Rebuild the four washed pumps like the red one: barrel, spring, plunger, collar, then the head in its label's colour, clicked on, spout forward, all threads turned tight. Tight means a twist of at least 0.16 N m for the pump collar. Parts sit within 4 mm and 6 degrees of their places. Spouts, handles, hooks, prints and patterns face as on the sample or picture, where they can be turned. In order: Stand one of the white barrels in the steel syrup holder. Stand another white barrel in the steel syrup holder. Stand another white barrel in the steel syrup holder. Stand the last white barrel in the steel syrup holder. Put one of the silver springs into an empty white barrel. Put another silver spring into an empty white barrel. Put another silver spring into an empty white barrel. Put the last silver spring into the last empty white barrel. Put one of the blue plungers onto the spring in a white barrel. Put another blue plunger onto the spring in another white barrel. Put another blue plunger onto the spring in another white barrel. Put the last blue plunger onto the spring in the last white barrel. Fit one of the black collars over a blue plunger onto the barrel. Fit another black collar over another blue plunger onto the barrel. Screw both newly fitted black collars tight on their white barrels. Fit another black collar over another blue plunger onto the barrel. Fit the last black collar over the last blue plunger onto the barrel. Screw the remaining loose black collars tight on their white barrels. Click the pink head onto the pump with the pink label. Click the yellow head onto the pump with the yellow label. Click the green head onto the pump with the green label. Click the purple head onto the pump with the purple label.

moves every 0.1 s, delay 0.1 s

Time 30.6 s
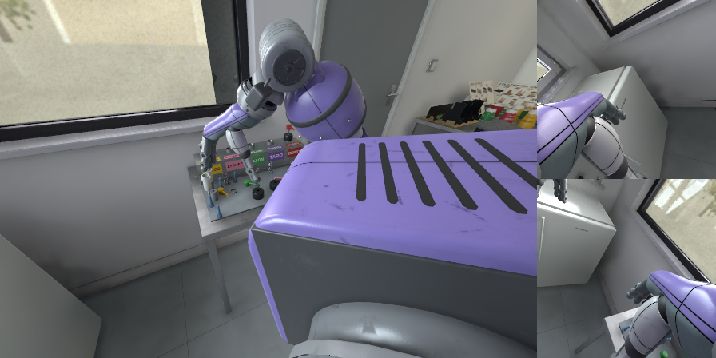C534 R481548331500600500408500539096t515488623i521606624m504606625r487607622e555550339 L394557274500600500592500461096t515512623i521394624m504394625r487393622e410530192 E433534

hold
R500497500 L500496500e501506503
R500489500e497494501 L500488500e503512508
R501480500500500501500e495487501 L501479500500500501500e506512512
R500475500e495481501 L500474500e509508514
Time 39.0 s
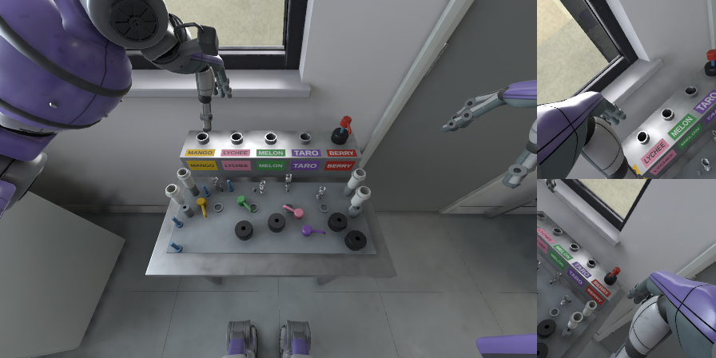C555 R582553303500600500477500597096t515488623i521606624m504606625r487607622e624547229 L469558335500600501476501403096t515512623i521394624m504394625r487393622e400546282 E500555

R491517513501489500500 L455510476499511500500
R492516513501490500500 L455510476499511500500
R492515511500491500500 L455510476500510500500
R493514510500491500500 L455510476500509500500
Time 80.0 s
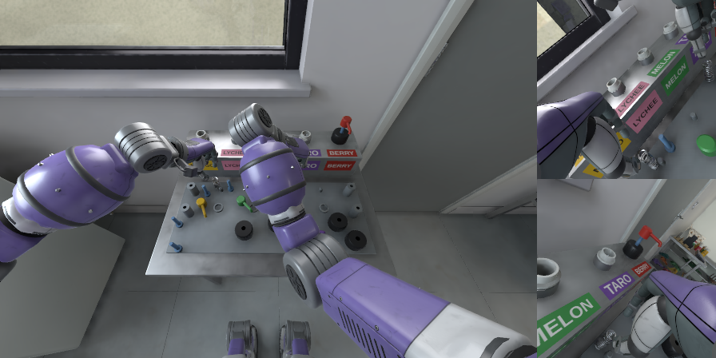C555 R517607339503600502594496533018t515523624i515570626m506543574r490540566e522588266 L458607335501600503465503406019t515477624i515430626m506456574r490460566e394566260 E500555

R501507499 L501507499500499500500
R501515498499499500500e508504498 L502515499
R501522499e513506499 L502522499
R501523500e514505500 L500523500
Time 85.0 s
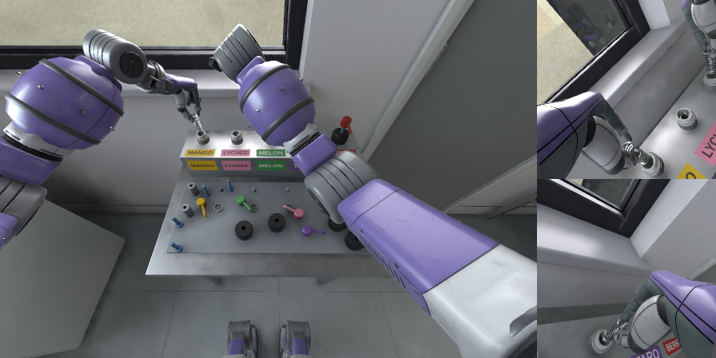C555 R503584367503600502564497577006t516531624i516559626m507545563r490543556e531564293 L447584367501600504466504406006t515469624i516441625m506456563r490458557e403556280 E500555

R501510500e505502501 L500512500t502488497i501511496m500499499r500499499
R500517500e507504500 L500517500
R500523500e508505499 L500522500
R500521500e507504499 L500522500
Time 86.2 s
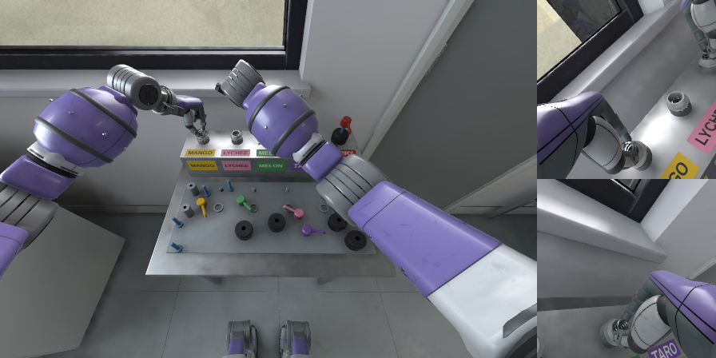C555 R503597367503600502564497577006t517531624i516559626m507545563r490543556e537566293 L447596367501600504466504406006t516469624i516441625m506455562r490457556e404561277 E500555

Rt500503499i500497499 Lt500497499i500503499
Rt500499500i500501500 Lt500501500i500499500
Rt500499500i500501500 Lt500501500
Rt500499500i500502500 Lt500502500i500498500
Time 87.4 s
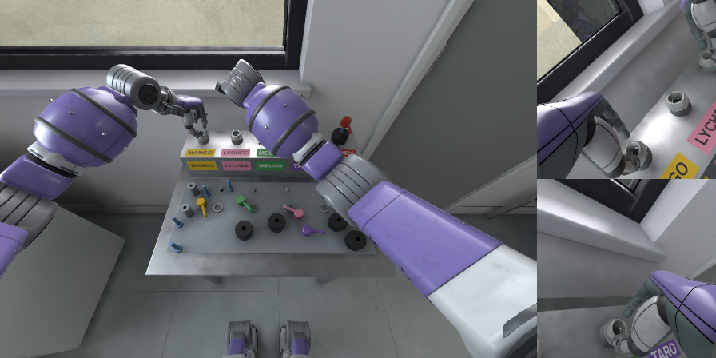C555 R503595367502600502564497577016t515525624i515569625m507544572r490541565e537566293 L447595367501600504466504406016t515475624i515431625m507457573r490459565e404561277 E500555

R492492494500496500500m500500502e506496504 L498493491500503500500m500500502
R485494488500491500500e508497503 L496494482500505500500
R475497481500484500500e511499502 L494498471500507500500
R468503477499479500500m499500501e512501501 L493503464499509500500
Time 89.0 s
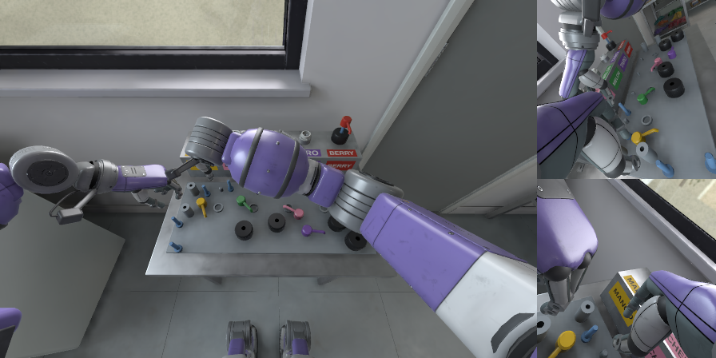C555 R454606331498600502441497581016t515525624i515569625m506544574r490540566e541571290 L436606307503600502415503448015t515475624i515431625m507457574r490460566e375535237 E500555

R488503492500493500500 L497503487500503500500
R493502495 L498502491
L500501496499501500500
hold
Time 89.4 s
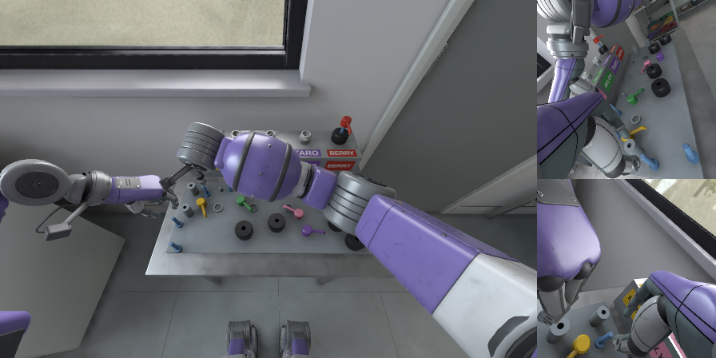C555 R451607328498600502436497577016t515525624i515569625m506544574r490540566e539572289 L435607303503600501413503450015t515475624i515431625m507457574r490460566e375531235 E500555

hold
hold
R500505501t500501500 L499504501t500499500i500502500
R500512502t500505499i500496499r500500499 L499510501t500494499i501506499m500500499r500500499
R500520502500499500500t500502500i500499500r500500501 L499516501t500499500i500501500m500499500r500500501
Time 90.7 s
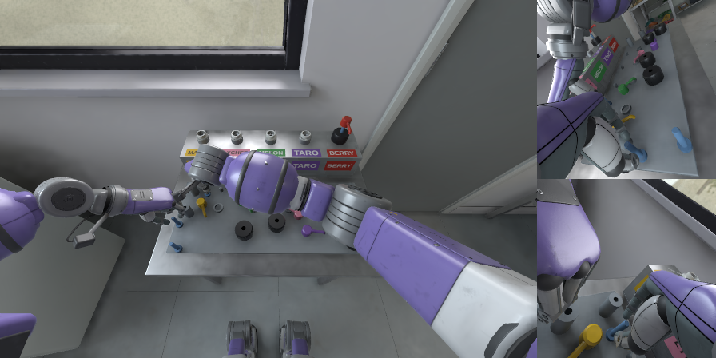C555 R451620329498600502436497577008t515531624i516565624m506544573r490540566e539576286 L435620303503600501413503451012t515473624i515434625m507457574r490460567e376541236 E500555

Rm500500501r500500501
Rt500499501i500501501r500500501 L500500500t500497500i500501500
Rt500503501i500497501 Lt500495500i500503500
Rt500504500 Li500503500
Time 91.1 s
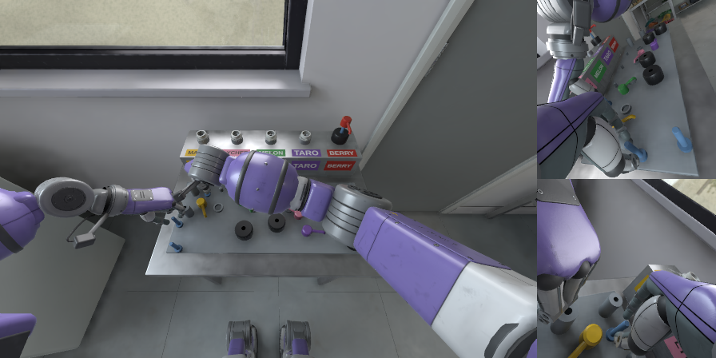C555 R451620329498600502436497577010t515530624i515566625m506543574r490540566e539576285 L435620303503600501413503451011t515471624i515435625m507457574r490460567e376541236 E500555

Rt499505500i500495500 Lt500496500i500504500
Rt500505500i501493500 Lt500496500i500504500
Rt500504500i501494500 Li500504500
Rt500505500i501494500 Lt500496500i500504500
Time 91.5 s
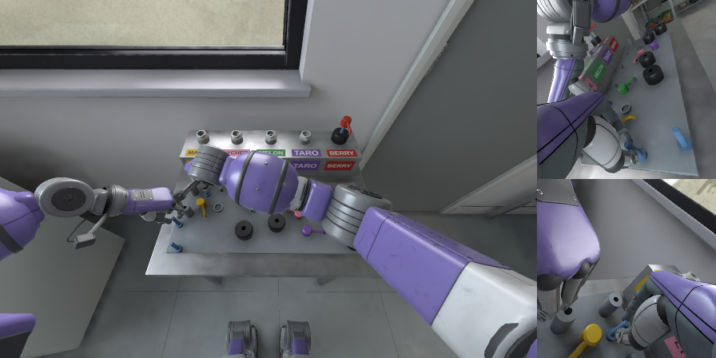C555 R451620329498600502436497577000t515535625i516558626m506543574r490540566e539576286 L435620303503600501413503451002t515465624i516440625m507457574r490460567e376541236 E500555

Rt500502499i500496499 Lt500496500i501504500
Rt501507498i501492497m500500499r500500499 Lt500496500i501504500
Rt501512496i502488495m500500497r500500497 Lt500497499i500503499r500500499
Rt501514495i502487495 Lt501493497i501507497m500500498r500500497
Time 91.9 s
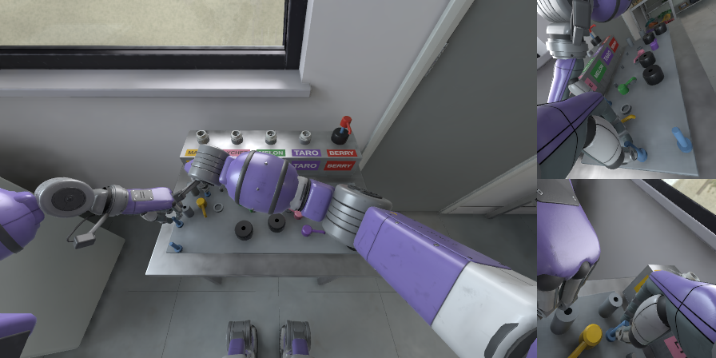C555 R451620329498600502436497577000t515536625i516556626m506544574r490540565e539576286 L435620303503600501413503451000t515464625i516442626m507457574r490460566e376541236 E500555

Rt501515495m500500497r500500497 Lt501488495i502512495m500500497
R500499500t502514495m500500497r500500497 Lm500500497r500500497
R500496500m500500497 L500496500m500500497r500500497
R500492500m500500497r500500497e501495504 L500491500m500500497r500500497
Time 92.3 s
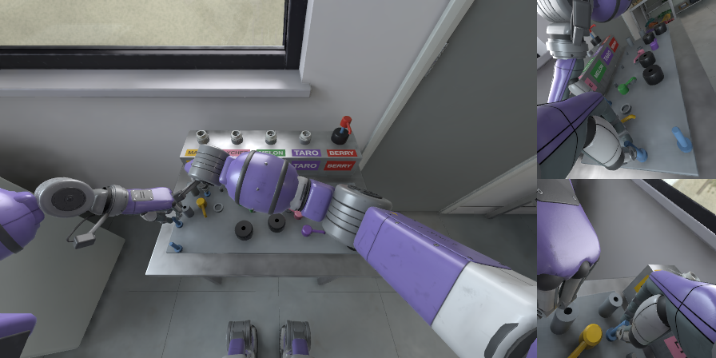C555 R451620329498600502436497577000t515537624i516556625m506544570r490540561e539576286 L435620303503600501413503451000t515463624i516443625m507457571r490460563e376541236 E500555

R503485502e503492507 L500483501501498500500m500500497r500500497
R506479504m500500497r500501497 L501477503500497500500
R511474508 L501468508500495500500m500500497r500499497
R517470513m500500497r500501498 L503461514500494500500
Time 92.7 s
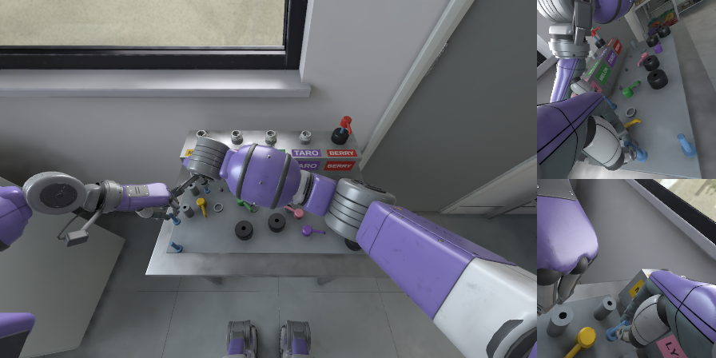C555 R452613330498600502436497577000t515537624i516556625m506544566r490541558e542573289 L435612304502600501415503448000t515463624i516443625m507456568r490460559e375535236 E500555

R524467518 L504458522500492500500m500500497r500499498
R528468521m500501498r500501499 L506461530500491500500
R531469523 L507464537500490500500m500499497r500499499e506522520
R533470525 L507469541500489500500
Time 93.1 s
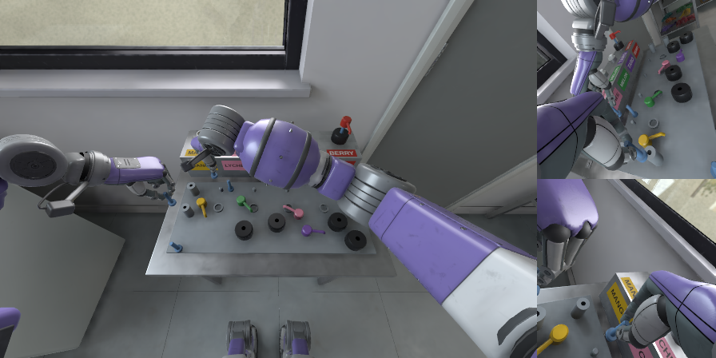C555 R464598339498600502436497577000t515537624i516556625m506545564r490542556e550567293 L437594316502600502422503437000t515463624i516443625m507456564r490458557e376538240 E500555

R535472526 L508474545500489500500
R537474527e524481508 L509478547500489500500
R537478527e524481506 L509482548500489500500
R538478529 L509484549500489500500
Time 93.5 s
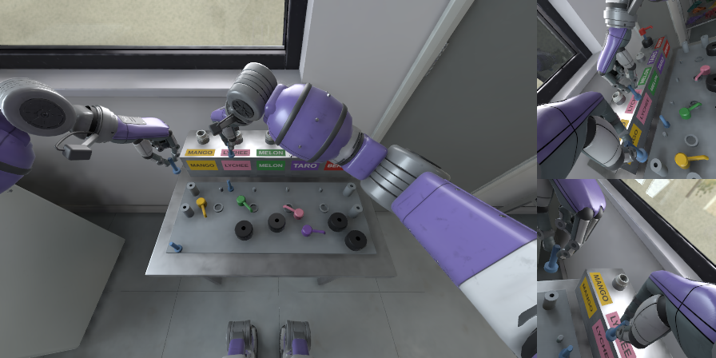C555 R477588348498600502436497577000t515537624i516556625m506545564r490542556e560560296 L440585332502600501432503427000t515463624i516443625m507455563r490458556e384550256 E500555

R538482528 L510488550501489501500
R537484527 L510490550501490501500
R533488524 L509493546501492500500
R529492521 L507495541501494500500
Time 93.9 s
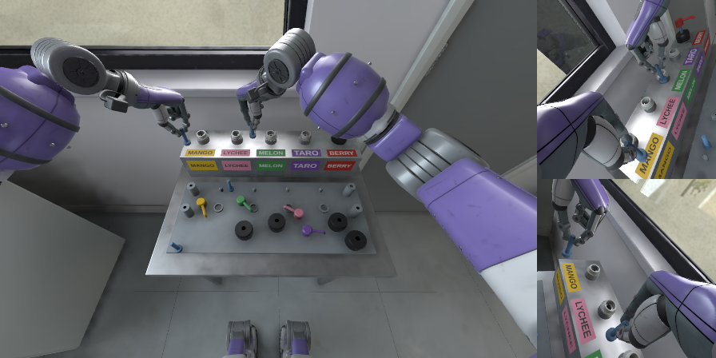C555 R493581359498600502436497576000t515537624i516556625m506545564r490542556e567555297 L444580353502600502444502417000t515463624i516443625m507455563r490458556e395554273 E500555

R523495517 L505498531501495501500
R517497513 L504499523
R511498508 L502499515501498500500
R507500505 L501500509
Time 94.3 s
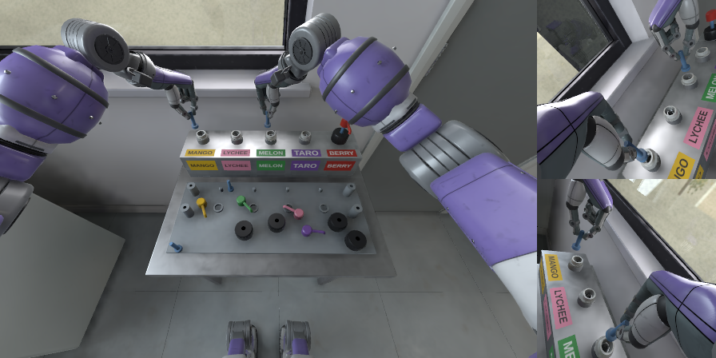C555 R502579366498600502436497577000t515537624i516556625m506545564r490542556e570553297 L446579366501600502449502414000t515463624i516443625m507455563r490458556e402553281 E500555

R503500502 L501500504
hold
hold
hold
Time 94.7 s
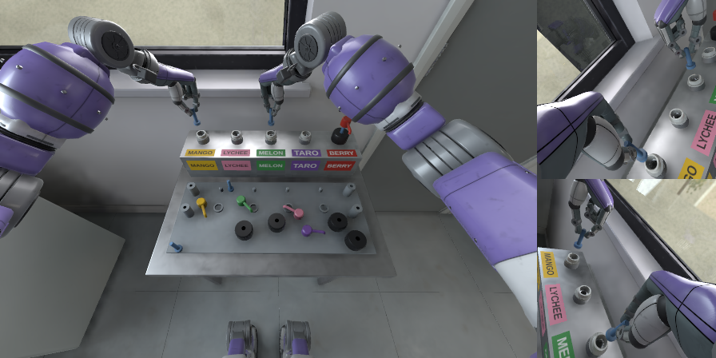C555 R503579367498600502436497577000t515537624i516556625m506545564r490542556e570553297 L447579367502600503449503414000t515463624i516443625m507455563r490458556e403553282 E500555

Lt502489496r500499499
R500501500 L499501500
R500505500499500501500 L498506499500499498500
R501510499499500502500 L497512499500499497500
R501514499499500503500 L498519499
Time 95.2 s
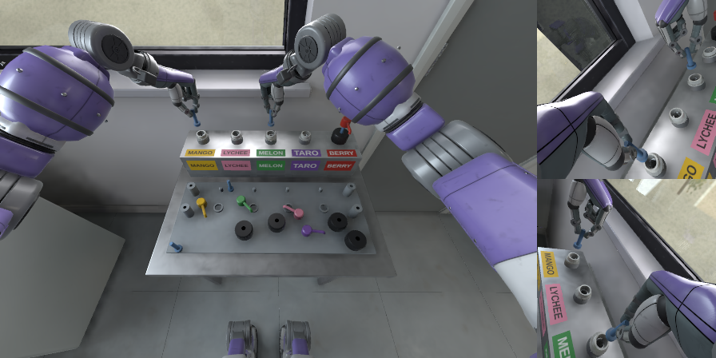C555 R503581367497600501436497577000t515537624i516556626m506545564r490542556e570554297 L446581367504600503450504414000t516463624i516443625m507455563r490457556e403554280 E500555

R501516499 L500522500
R500517500 L501520500
R500517500 L500515500
R500513500 L500509500
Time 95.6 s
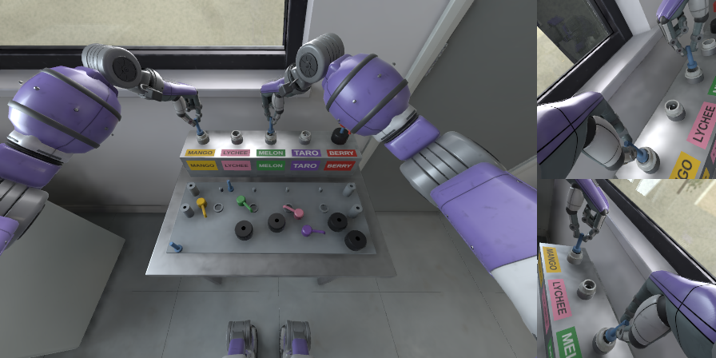C555 R503588367495600501436496577000t515537624i516556625m506545564r490542556e570557295 L446589367504600503450504414000t516463624i516443625m507455563r490457556e403558279 E500555

R500510500 L500506500
R500506500
hold
hold
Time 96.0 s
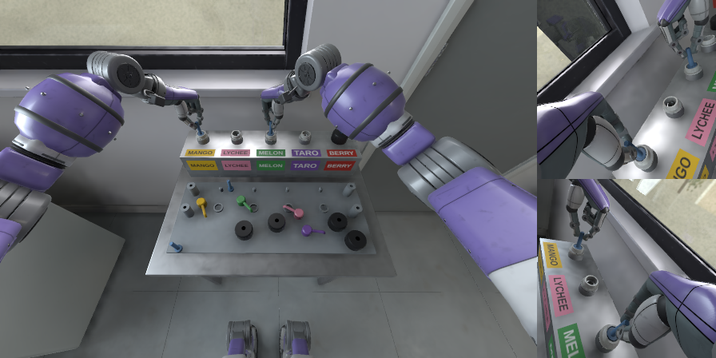C555 R503590367495600501436496577000t515537624i516556625m506545564r490542556e570558294 L446590367504600503450504414000t516463624i516443625m507455563r490457556e403558278 E500555

R500503500t502516495i502485495m500500499r500501500 L500502500t502487496i502513495
R500506500t503518493i503482493 L500504500t502484495i502516494
R500507500t503518493 L500506500t502484494
R501507500 L499507500499500500500t502484494i503516494
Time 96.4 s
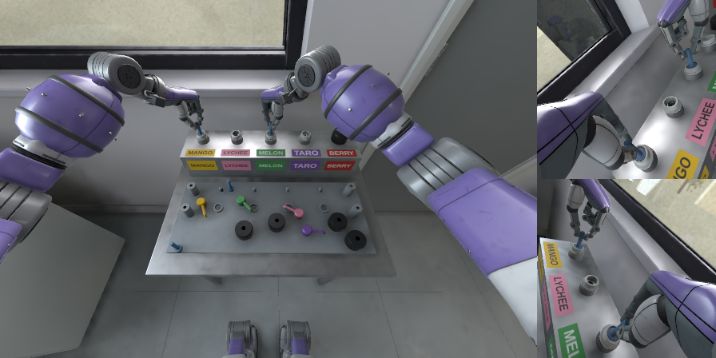C555 R503591367495600501436496577000t515537624i516556626m506545563r490543556e570559295 L446591367504600503450505414000t516462624i516443625m507455563r490457556e403559279 E500555

hold
hold
hold
Rt501509497i502490497 Lt501492498i501509497
Rt500501500i500500501 Lt499500500i499500500
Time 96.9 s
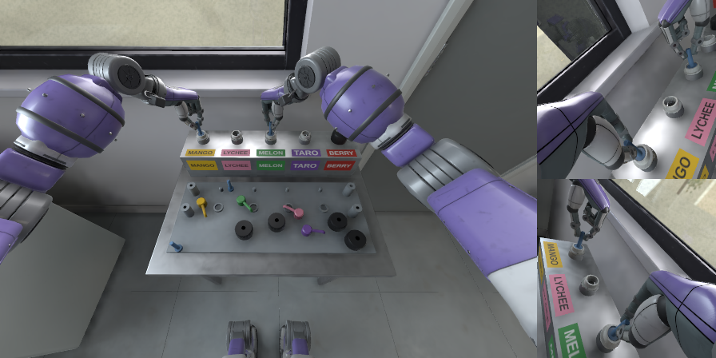C555 R503591367494600501436495577000t515537624i516557626m506545563r490543556e570559295 L446591367505600503450505414000t516463624i516443625m507455563r490457556e403559279 E500555

Rt500499500i500501500 Lt500501500i500499500
Rt500498500i500501499 L500504501t500501500i500499500
Rt500498500i500501499 Lt500502500i500498500
Rt500498500i499503500 Lt500502500i500498500
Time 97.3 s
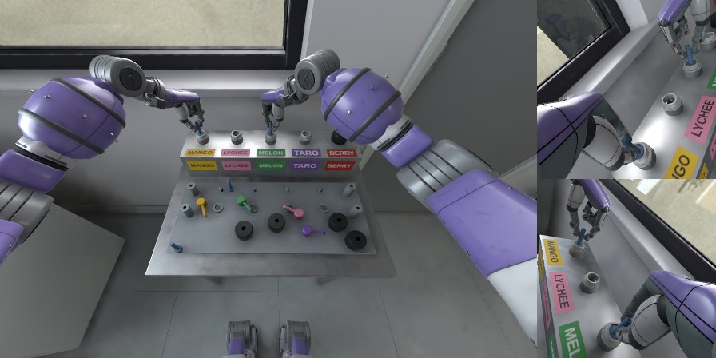C555 R503592366495600501436496577002t515535624i516559626m506545563r490543556e570559294 L446592367504600502450504414001t515464624i516440625m507455563r490457556e403559278 E500555

Rt500492500i499509499m500499504r500498504 Lt500507500i499493500m500501504r500502504
Rt500493500i499507499r500499505 Lt500507500i499494500r500503506
Rm500499508r500499505 Lm500502505r500503507
Rm500500505r500499505 Lm499500506r500501506
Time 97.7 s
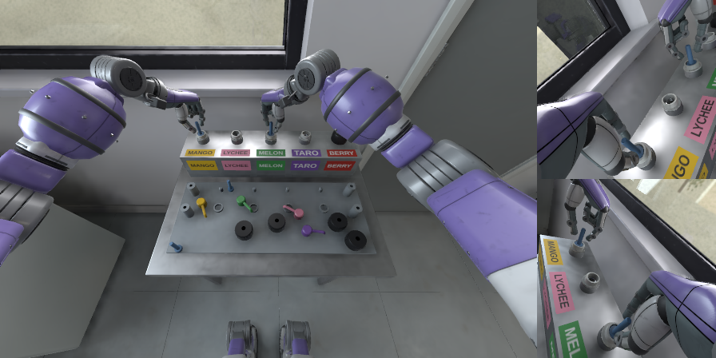C555 R503592366495600501436496577012t515528624i515566625m506544568r490542561e570559294 L446592367504600502450504414011t515471624i515434625m507457567r490460561e403559278 E500555

R500499500m500501504r500499504 L500498500r500500504
R499496500m500500502r500499503 L500494500m500499504
R499492500m500500502r500499502 L500487500t500501500r500500501
R500488500499500500500m500500502 L500480500m500500502
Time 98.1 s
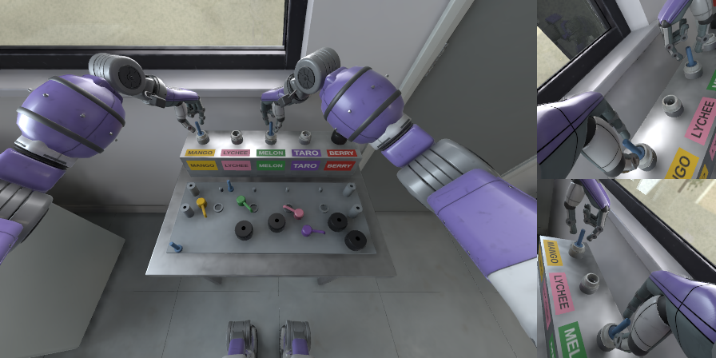C555 R503591366495600501436496577013t515527624i515567625m507544572r490540565e570559294 L446590367504600502450504414012t515472624i515433625m507456573r490460565e403558279 E500555

R499486499m500500502 L499479492500502500500e491490498
R496486496500500500500 L498482477500504500500e482491487
R491490491500499500500 L497490462500505500500m500500501
R485494486 L496499454500507500500
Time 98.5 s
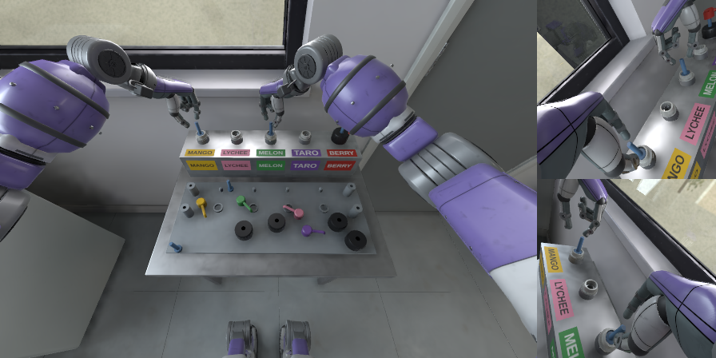C555 R501585365495600500436497576013t515527624i515567625m507544574r490540566e570557295 L445583358504600503446504416012t515473624i515433625m506457574r490460566e397555274 E500555

R480503480500498499500 L496507449499508500500
R477511477500497499500 L496510449499509500500
R476516476500496499500e496509497 L496512449499510500500
R475518476501496500500 L496514448500511500500
